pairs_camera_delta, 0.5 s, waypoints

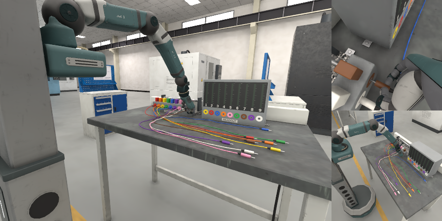R 139 7 1066, -20 59 78, 67 67 -33, 0, tips 19 35 106, 19 55 108, 7 45 63. Base. Camera 260, 0 -98 -20

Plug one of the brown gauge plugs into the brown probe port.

position x=+3 y=-1 z=+4 grip=-1 thumb thumb_x=+2 thumb_y=+19 thumb_z=-11 index index_x=+5 index_y=-18 index_z=-13 middle middle_x=+0 middle_y=+0 middle_z=-1 | base forward=+0 left=+0 turn_left=+0.0
